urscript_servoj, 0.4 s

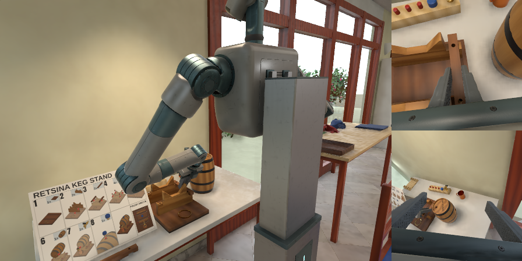R joints -9 61 57 130 -71 90 20, 410 -434 589, 60 54 -59, 36 -84 -40, 128. L joints 29 26 -83 118 -1 -92 -96, 449 56 93, 55 -1 -84, 0 -100 1, 21. Torso joints 919. Base. Camera -463 671 636, 77 -60 -21, -62 -78 -3
servoj([-0.1543, 1.0713, 1.0001, 2.2760, -1.2458, 1.5778, 0.3500]) # right
rq_move(0) # right
servoj([0.5077, 0.4491, -1.4567, 2.0667, -0.0227, -1.6030, -1.6730]) # left
rq_move(213) # left
set_torso([0.919])
set_base([0.000, 0.000, 0.0000])

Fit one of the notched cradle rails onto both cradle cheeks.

servoj([-0.1541, 1.0727, 0.9974, 2.2732, -1.2464, 1.5765, 0.3486]) # right
servoj([0.5133, 0.4398, -1.4532, 2.0496, -0.0099, -1.6007, -1.6764]) # left
rq_move(253) # left
set_base([0.000, 0.000, -0.0005])
